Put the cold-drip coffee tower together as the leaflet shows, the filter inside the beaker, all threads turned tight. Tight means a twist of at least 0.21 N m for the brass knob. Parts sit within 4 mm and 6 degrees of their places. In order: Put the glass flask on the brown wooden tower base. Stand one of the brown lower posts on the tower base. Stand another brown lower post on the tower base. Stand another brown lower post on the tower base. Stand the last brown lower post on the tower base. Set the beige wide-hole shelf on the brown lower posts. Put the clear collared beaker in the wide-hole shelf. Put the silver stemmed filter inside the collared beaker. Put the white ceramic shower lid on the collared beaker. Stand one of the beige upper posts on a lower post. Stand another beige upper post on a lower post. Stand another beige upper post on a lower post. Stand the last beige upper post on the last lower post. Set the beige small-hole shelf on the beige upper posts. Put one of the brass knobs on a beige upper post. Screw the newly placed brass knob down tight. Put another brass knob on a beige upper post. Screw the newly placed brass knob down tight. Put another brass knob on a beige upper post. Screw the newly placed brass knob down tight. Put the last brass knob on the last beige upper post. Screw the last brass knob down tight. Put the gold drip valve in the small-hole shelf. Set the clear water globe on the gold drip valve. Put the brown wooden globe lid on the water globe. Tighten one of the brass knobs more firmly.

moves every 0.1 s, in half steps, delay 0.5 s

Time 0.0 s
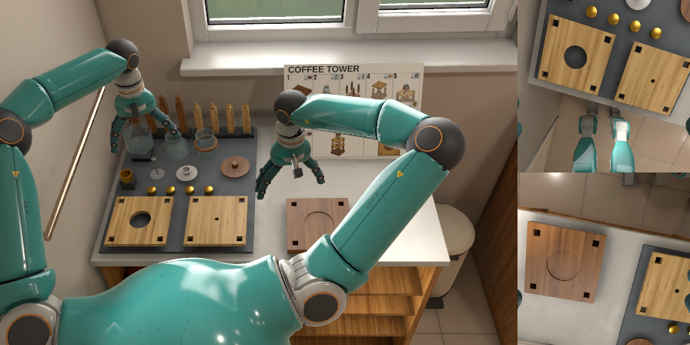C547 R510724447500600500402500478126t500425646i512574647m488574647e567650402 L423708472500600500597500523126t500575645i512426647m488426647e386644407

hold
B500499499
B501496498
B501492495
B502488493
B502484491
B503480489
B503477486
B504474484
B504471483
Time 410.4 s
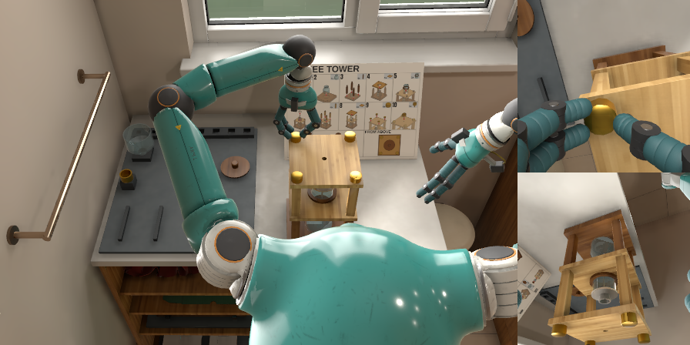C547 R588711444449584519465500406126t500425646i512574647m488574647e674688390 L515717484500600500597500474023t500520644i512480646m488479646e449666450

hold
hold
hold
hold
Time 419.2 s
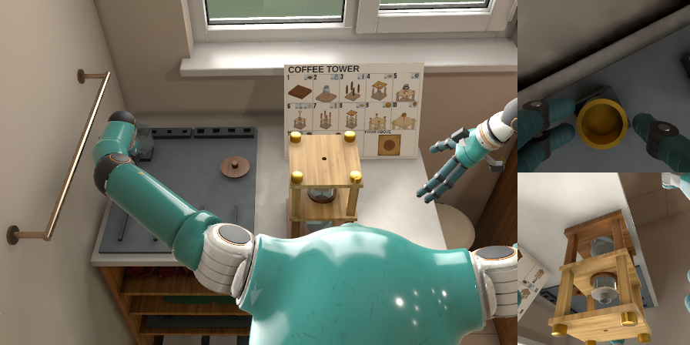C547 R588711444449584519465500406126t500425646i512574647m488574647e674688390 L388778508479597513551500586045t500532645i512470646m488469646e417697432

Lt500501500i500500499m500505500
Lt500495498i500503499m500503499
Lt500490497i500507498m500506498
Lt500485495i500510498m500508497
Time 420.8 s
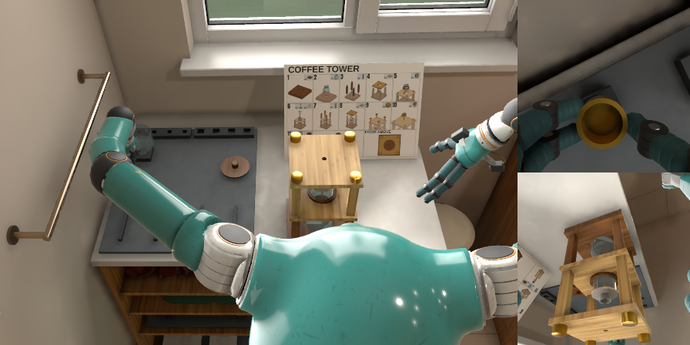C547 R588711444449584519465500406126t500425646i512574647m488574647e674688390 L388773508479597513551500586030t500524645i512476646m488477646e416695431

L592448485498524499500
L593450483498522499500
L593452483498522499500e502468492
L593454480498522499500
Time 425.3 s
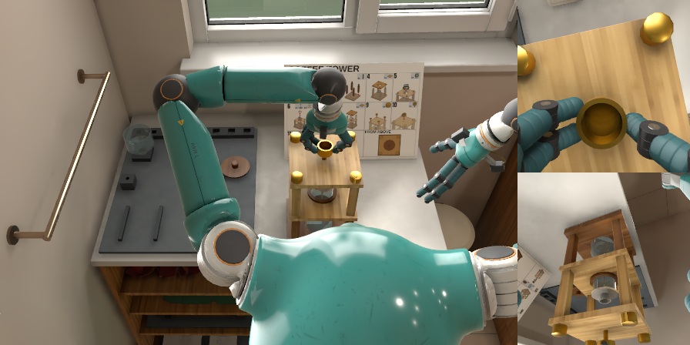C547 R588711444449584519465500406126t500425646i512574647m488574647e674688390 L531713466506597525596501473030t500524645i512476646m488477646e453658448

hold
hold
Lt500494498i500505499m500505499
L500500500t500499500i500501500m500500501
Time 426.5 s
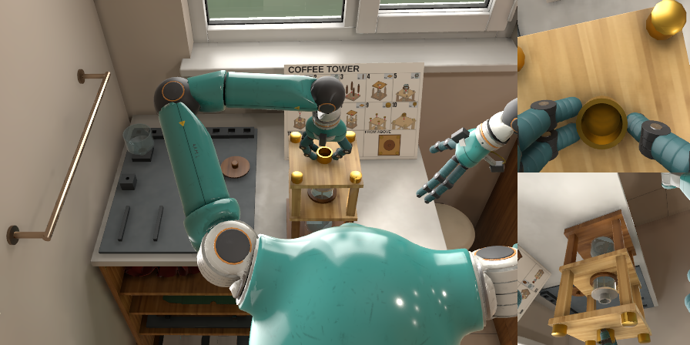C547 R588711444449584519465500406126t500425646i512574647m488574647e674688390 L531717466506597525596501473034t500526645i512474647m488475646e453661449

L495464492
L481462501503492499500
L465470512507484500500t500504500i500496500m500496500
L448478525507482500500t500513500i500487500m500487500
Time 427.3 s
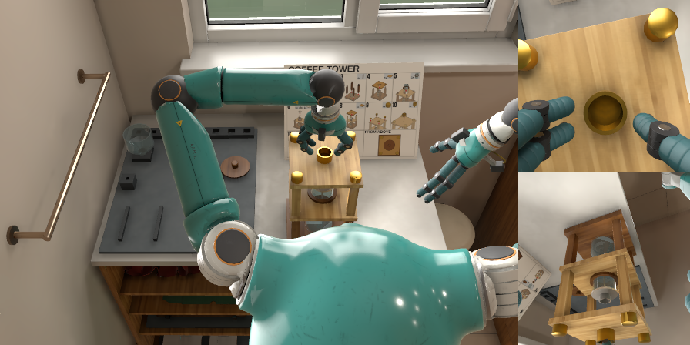C547 R589711444449584519465500406126t500425646i512574647m488574647e674688390 L529711466506596526597501475046t500532645i512469647m488469647e451658447

L412506555509482501500i500492499e446514466
L413514553509482501500
L413520553508484502500
L413526553506484501500t500499500
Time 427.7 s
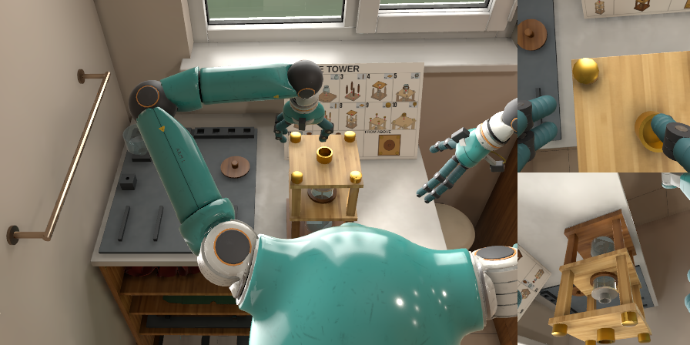C547 R588711444449584519465500406126t500425646i512574647m488574647e674688390 L515707473502595533599502488083t500551646i512451647m488451647e441658441

L414532551508482502500
L416536548508482502500
L419540547509484501500
L417544546509484501500
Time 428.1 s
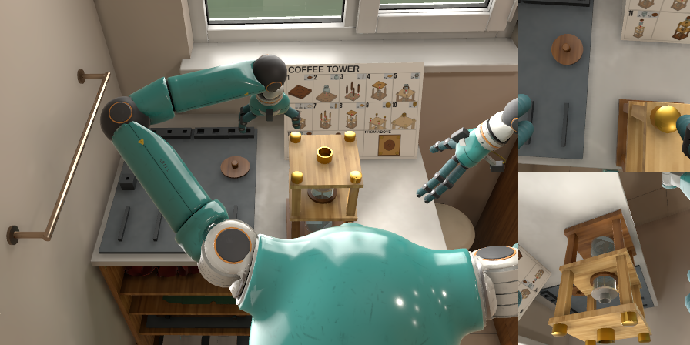C547 R588711444449584519465500406126t500425646i512574647m488574647e674688390 L495709484498593538600502501115t500567646i512435647m488435647e428662434

L416548544510482503500e477516480
L417548542510482503500e482512483
L419546538510482503500
L416548536510482503500
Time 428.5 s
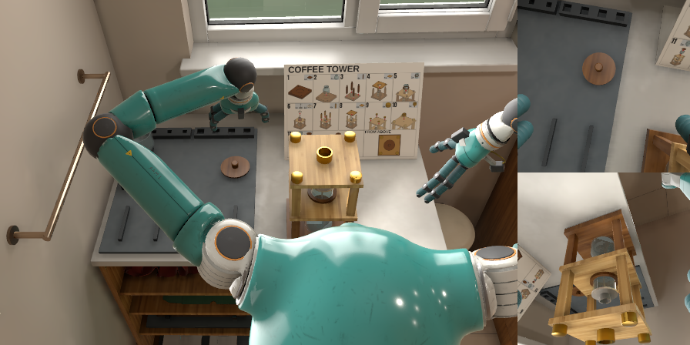C547 R588711444449584519465500406126t500425646i512574647m488574647e674688390 L476716495491591541599503514115t500567646i512435646m488435647e420667428

L414550535509482501500
L413548537511482502500
L413544537510484503500
L413544537510484503500
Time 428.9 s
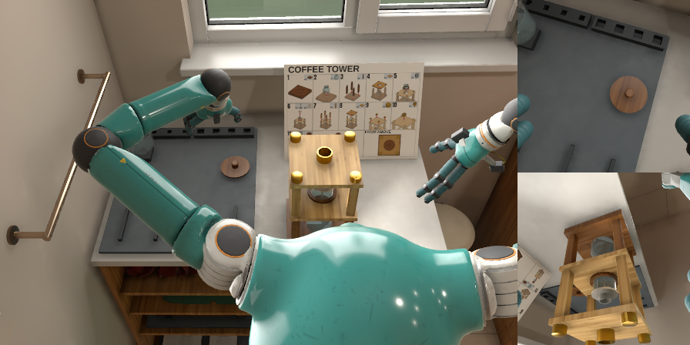C547 R588711444449584519465500406126t500425646i512574647m488574647e674688390 L457726505484588545596503527115t500567646i512434646m488435647e415671424

L413544537510482503500
L413546537510482503500
L417546539511482504500e508520518
L422548542511482504500
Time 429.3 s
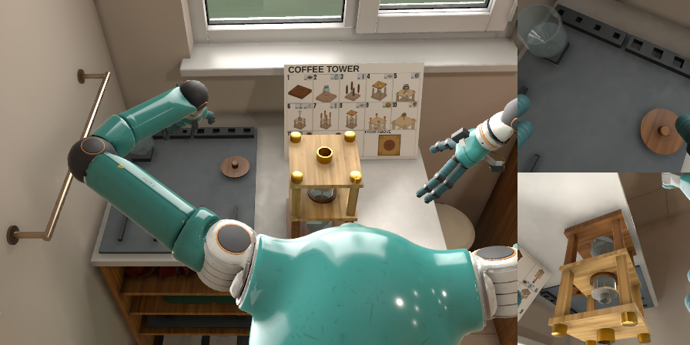C547 R588711444449584519465500406126t500425646i512574647m488574647e674688390 L438737512476584549592503540115t500567646i512434646m488435647e412675422

L433546542511484504500
L450542533510486503500
L470532524507490504500
L486516512503494502500
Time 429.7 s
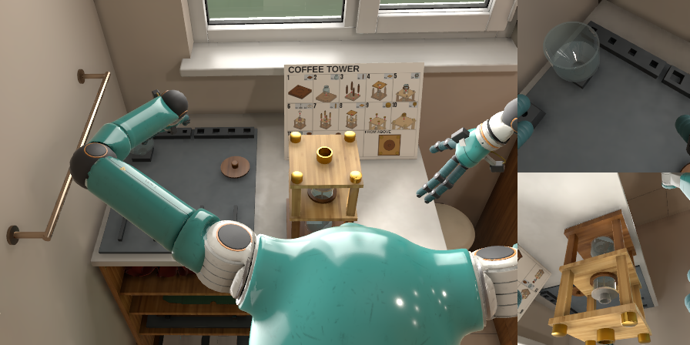C547 R588711444449584519465500406126t500425646i512574647m488574647e674688390 L419746520468580550586502552115t500567646i512434646m488435647e412681423

L497504505
hold
hold
L494516510
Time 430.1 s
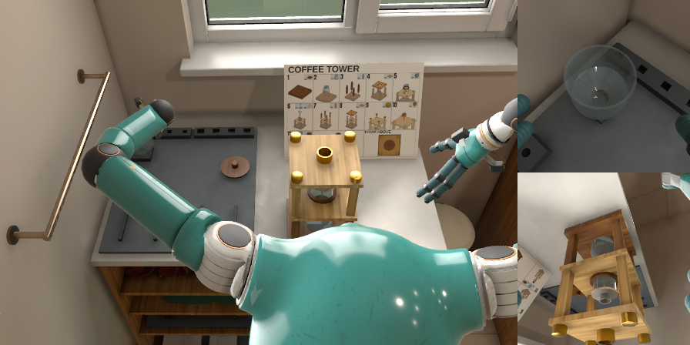C547 R588711444449584519465500406126t500425646i512574647m488574647e674688390 L404756528459575551579500562115t500567646i512434646m488435647e415687429

L486530520
L483540525
L481540528t500496500i500505500m500503500
L482538527t500495500m500504500
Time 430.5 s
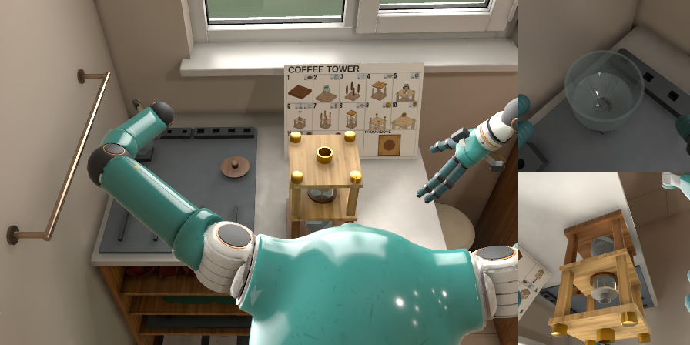C547 R588711444449584519465500406126t500425646i512574647m488574647e674688390 L402758530457574551577500564115t500567646i512434646m488435647e416689431

L482534522i500505500
L484528519i500503500m500504499
L486524515t500498499
L493512512t500497501i500505501m500503501
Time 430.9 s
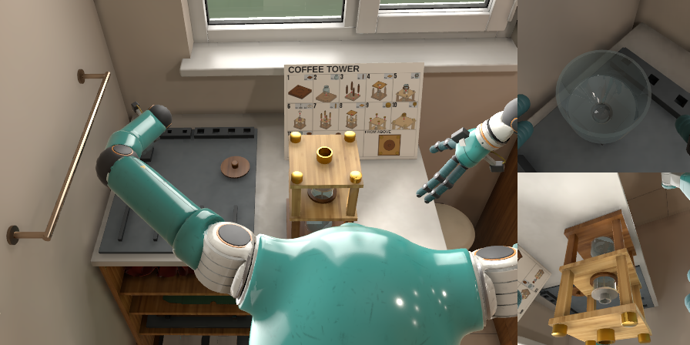C547 R588711444449584519465500406126t500425646i512574647m488574647e674688390 L398765534457574551577500564114t500566646i512435646m488435647e419693434

L498504503t500499500i500501500m500500501
L500500500m500499500
Lt500498500i500503500m500503500
Lt500496500i500505500
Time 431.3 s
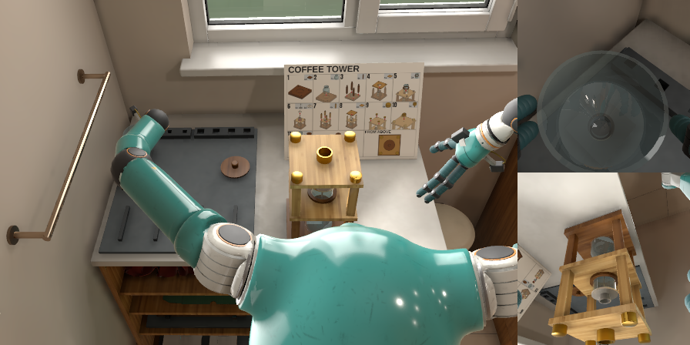C547 R588711444449584519465500406126t500425646i512574647m488574647e674688390 L395772539457574551577500564104t500562646i512440646m488440647e424700439

Lt500496500m500504500
Lt500496500i500505500m500504500
Li500505500m500504500
Lt500498500i500505500m500504500
Lt500498500i500505500m500504500
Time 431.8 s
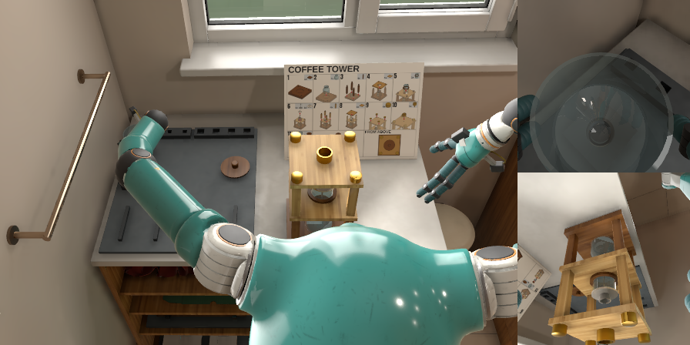C547 R588711444449584519465500406126t500425646i512574647m488574647e674688390 L394773540457574551577500564100t500560646i512442647m488442647e425702440

Lt500497500i500499500m500504500
Lt500496500i500499500m500504500
Lt500496500i500498500m500504500
Lt500496500m500504500
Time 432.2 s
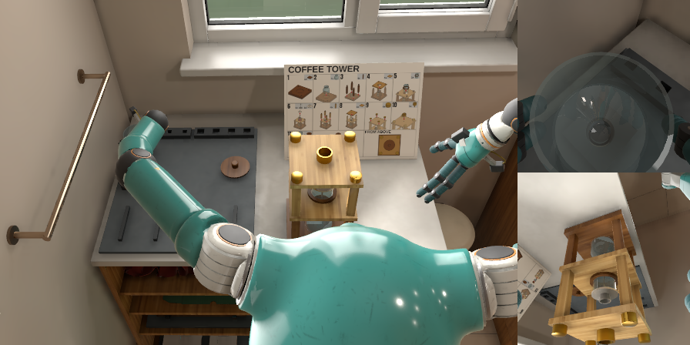C547 R588711444449584519465500406126t500425646i512574647m488574647e674688390 L394773540457574551577500564091t500555646i512448647m488446647e425702440

Lt500498500i500503500m500502500
Lt500489500i500510500m500509500
Lt500480498i500517499m500516499
Lt500477498i500518500m500519499
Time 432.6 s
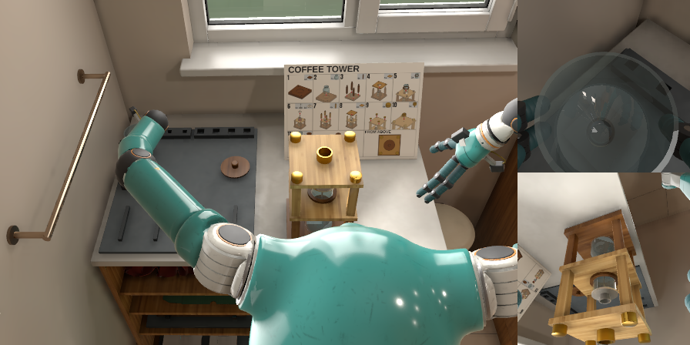C547 R588711444449584519465500406126t500425646i512574647m488574647e674688390 L394773540457574551577500564085t500552646i512450647m488451647e425702440

Lt500476497i500519499m500520498
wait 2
Li500519499
L500496500
L500478500
L500458500500502500500
L504450498500508500500
L511450493500514500500
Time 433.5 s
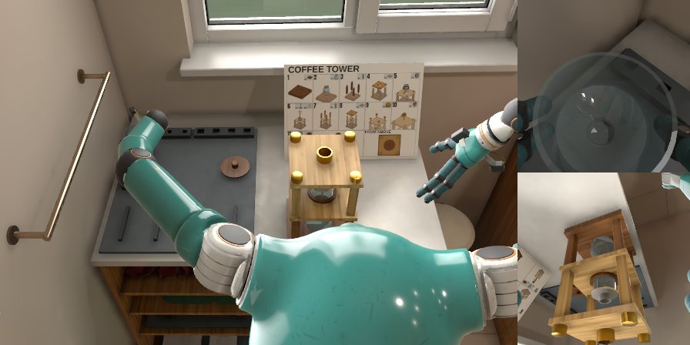C547 R588711444449584519465500406126t500425646i512574647m488574647e674688390 L394773540457574551577500564079t500549645i512452647m488452647e425702440

L524448486500522500500
L539444481500528500500
L558442472497534501500
L575440463497536501500
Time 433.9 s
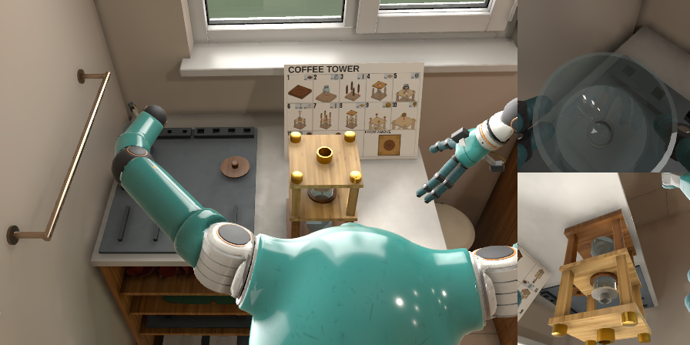C547 R588711444449584519465500406126t500425646i512574647m488574647e674688390 L394767540458574552578500563079t500549645i512452647m488452647e424699440

L584442459498536499500
L585448457498534499500e477458456
L586448456498532499500
L587450454498532499500
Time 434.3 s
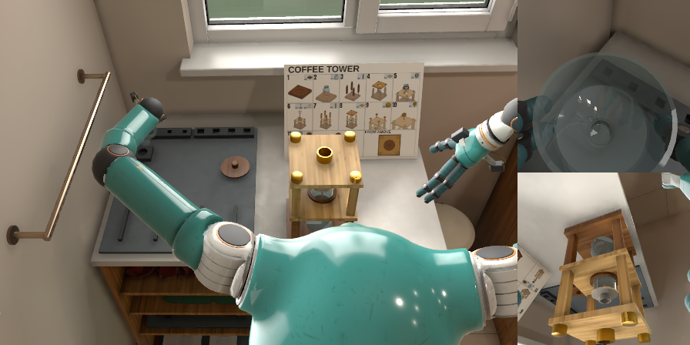C547 R588711444449584519465500406126t500425646i512574647m488574647e674688390 L401756537467574558588501548079t500549645i512452647m488452647e417691433

L587448454498532499500
L587452451498532499500
L585452450498532499500
L584450452498532499500
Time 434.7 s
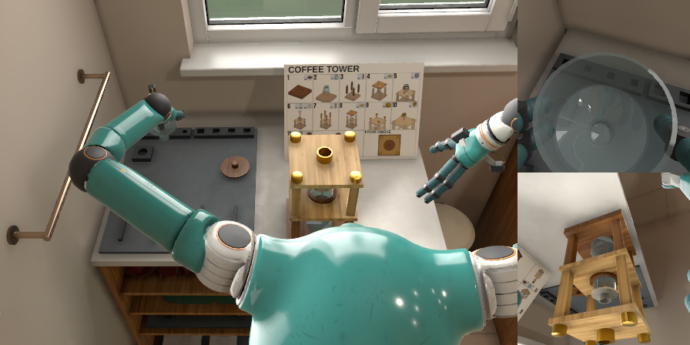C547 R588711444449584519465500406126t500425646i512574647m488574647e674688390 L420744528484575564597501523079t500549645i512452647m488452647e411682422

L585448450499534497500
L582448448499534497500
L580450447498534499500
L580448447498534499500
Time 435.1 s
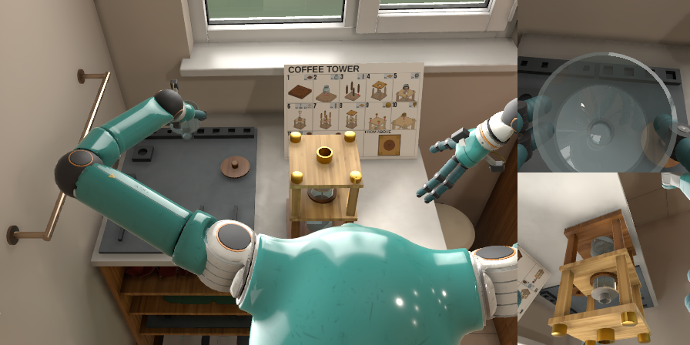C547 R588711444449584519465500406126t500425646i512574647m488574647e674688390 L439733518499575566600501500079t500549645i512452647m488452647e408676415

L581448445499534497500
L581448445499534497500e504484498
L579450444498532499500e505484503
L581448445499532497500e508484510
